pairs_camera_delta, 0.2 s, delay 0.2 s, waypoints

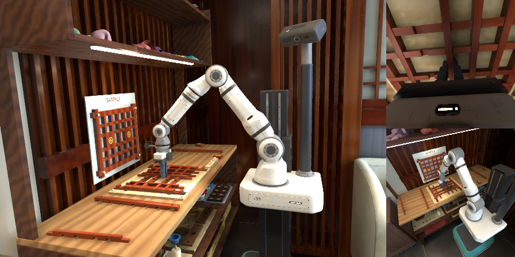R -144 231 1388, 5 99 15, 32 -16 94, 13. Base. Camera 455, -5 -99 -15

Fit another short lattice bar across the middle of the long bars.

position x=+0 y=+8 z=+1 rotation rx=+0.0 ry=+0.5 rz=+0.1 grip=+9 | base forward=+0 left=+0 turn_left=+0.0
